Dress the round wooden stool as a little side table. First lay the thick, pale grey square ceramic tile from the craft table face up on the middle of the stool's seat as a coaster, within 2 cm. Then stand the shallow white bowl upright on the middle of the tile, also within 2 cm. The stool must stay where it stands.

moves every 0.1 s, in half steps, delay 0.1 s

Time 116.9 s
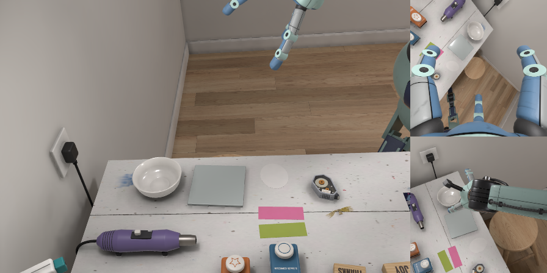C540 R519594431443582506486483598142t500418647i571541647m429541647e624511470

hold
R500506500
R502520501e500520500
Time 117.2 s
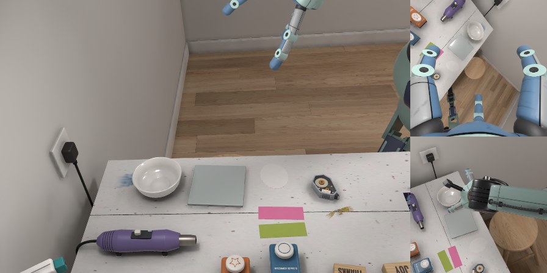C540 R519594431443582506486483598142t500418647i571541647m429541647e624511470

R502536501e502540501
R503546504e500550500
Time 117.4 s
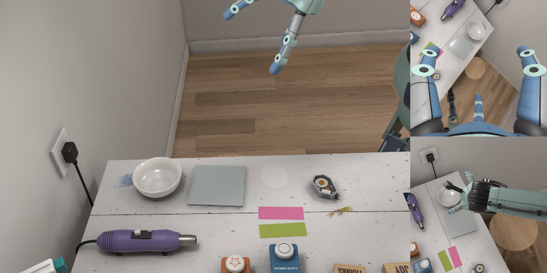C540 R519598431443582506486483597142t500418647i571541647m429541647e624513470

R502548501500500500500e498546499
R496544498e498542499
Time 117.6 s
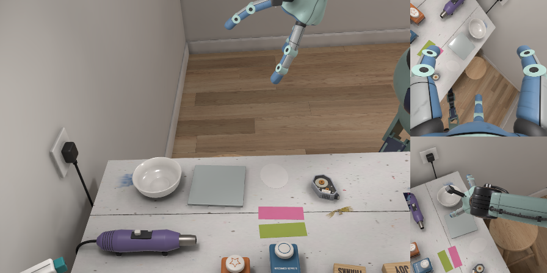C540 R520603431443582506486483598142t500418647i571541647m429541647e624518470

R496540498e500540500
R500536500e502540501
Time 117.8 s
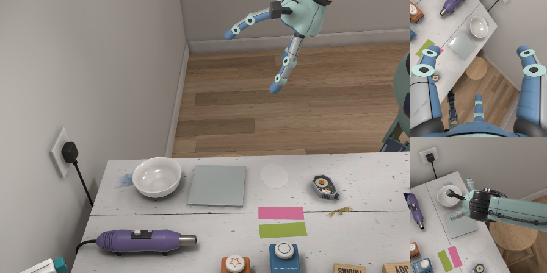C540 R519608431443582507486483597142t500418647i571541647m429541647e624523470

R500536500e502540501
R498536499e502538501
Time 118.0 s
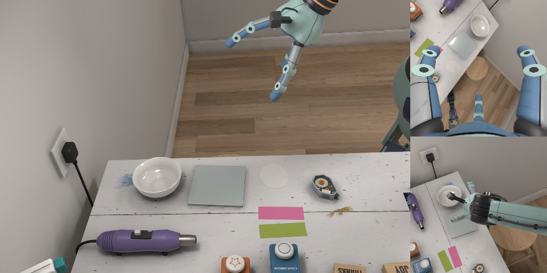C540 R519612431443582506486483597142t500418647i571541647m429541647e624528470

R498528499e504536502
hold
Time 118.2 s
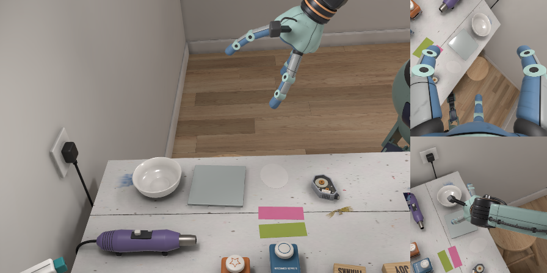C540 R519616431443582506486483597142t500418647i571541647m429541647e624532470

hold
hold
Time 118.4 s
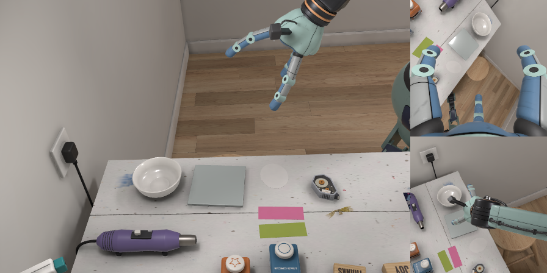C540 R519616431443582506486483598142t500418647i571541647m429541647e624535470

R500504500500500500500
hold
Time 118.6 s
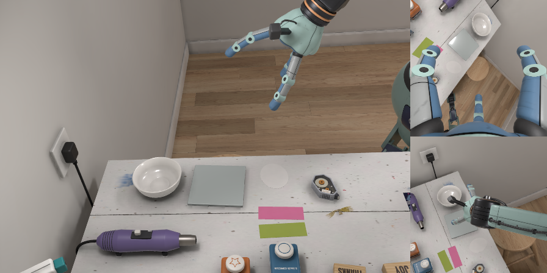C540 R519616431443582506486483597142t500418647i571541647m429541647e624534470

hold
Rt500495498i504503498m496503498
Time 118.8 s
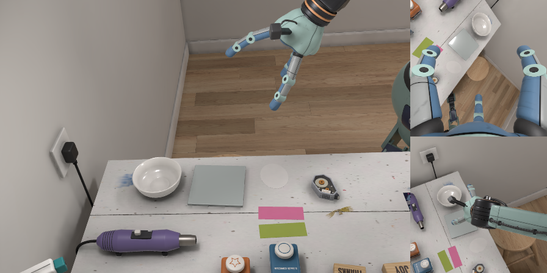C540 R519616431443582506486483598142t500418647i571541647m429541647e624534470

Rt500486492i513507493m487507493
Rt500478485i520511486m480511486
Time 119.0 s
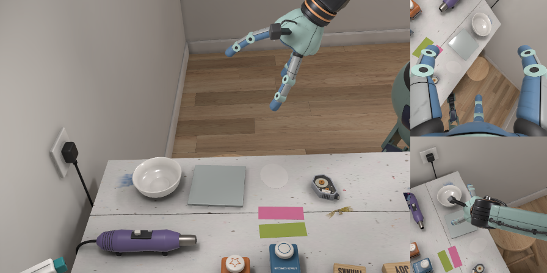C540 R519616431443582506486483598142t500415645i573542646m427542646e624534470

Rt500479483i520511484m480511484
Ri513508488m487508488
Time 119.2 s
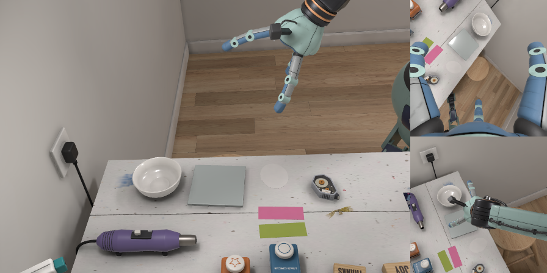C540 R519616431443582506486483598142t500400636i586549638m414549638e624534470

hold
hold
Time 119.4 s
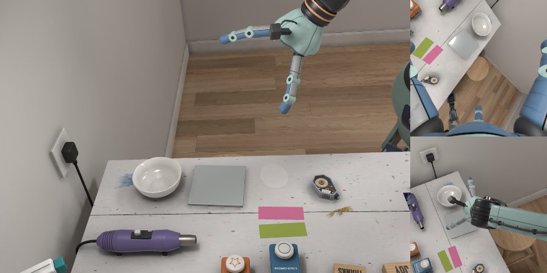C540 R519616431443582506486483598142t500392628i594554630m406554630e624534470

hold
R493512496503498499500t500506505i494496504m506496504
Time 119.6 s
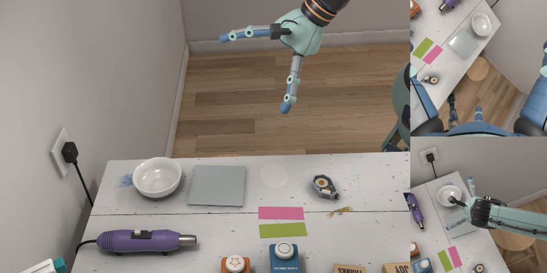C540 R519616431443582506486483598142t500391627i595555629m405555629e624534470

R486524497506494497500t500512510i489493508m511493508
R478536495509490491500t500512510i489493508m511493508
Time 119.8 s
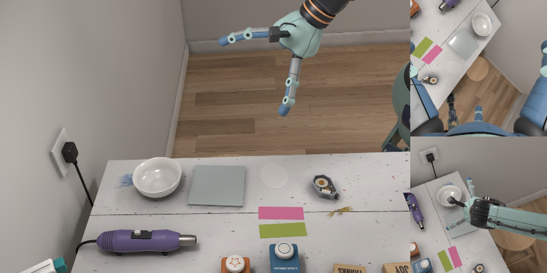C540 R518618430444582507485481597142t500395630i591552632m409552632e623535470

R474540493512486490500t500503502i496498503m504498503
R471546494515482488500t500513506i481490509m519490509
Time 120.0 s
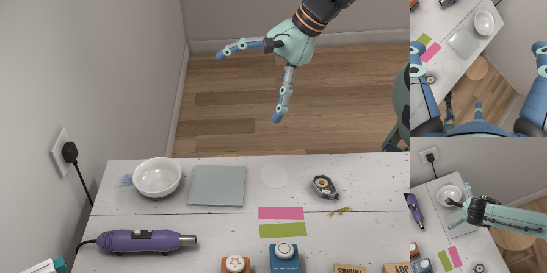C540 R515622430447584508480478595142t500403637i584548637m416548637e620536468

R471548494517480484500t500504502i494497503m506497503
R470548493518478482500t500514506i481489508m519489508
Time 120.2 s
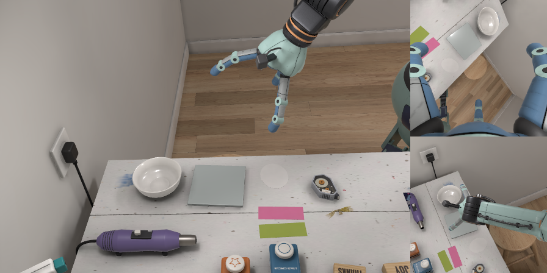C540 R513628429450586509472474592142t500408639i576544641m424544641e615539465

R470546493515476483500t500499501i505503499m495503499
R473544495514474482500t500495499i509505497m491505497
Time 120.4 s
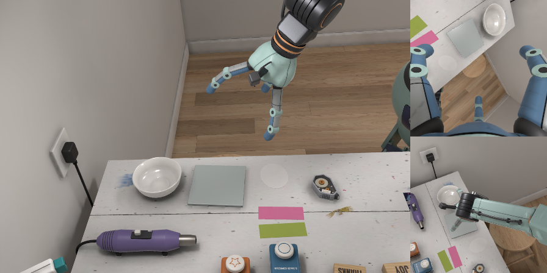C540 R509633429456589511462470587142t500413642i570540644m430540644e609543462

R475544496512474481500i511506495m489506495
R473542495512472481500
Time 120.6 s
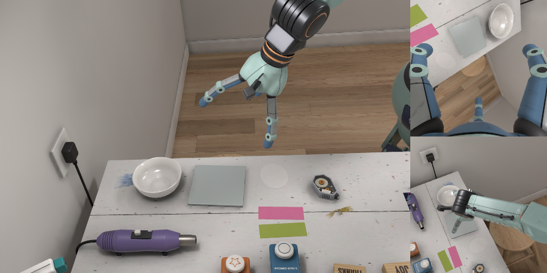C540 R507638428461591511451469581142t500408640i579545641m421545641e604547460

R473540495510472480500
R475540496507472481500
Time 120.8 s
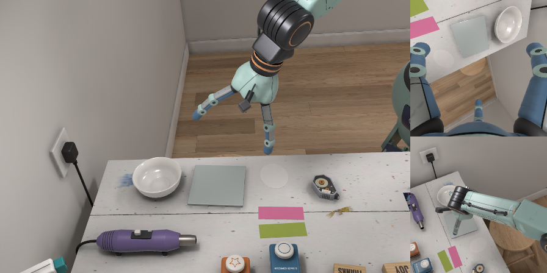C540 R504643428467594511440470574142t500406639i581547640m419547640e599551458

R475540496507472483500
R477540497505470482500
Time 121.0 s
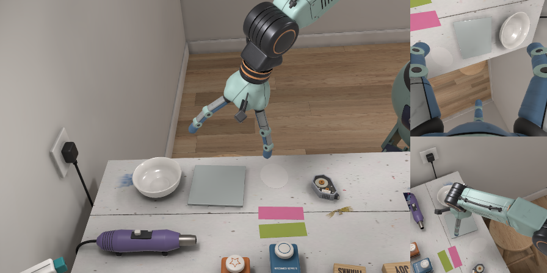C540 R501647427473596511430473566142t500406639i581547639m419547640e594556457

R478540495503470481500
R478542495502470483500
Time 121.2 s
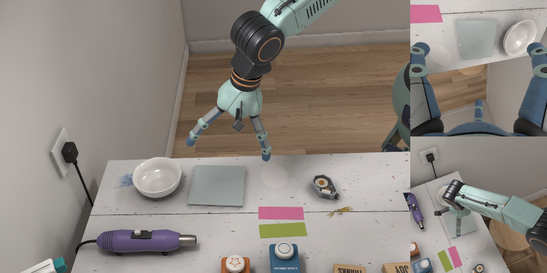C540 R499652427478597509421477557142t500406639i581547639m419547639e589561456

R477544497499470484500
R479546498498470483500
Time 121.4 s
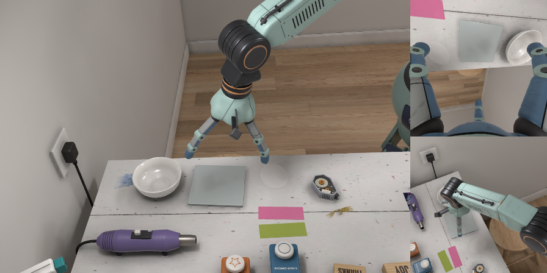C540 R496656426484598508414482547142t500406639i581547639m419547639e584566455

R479548496498468483500
R479550496497470485500
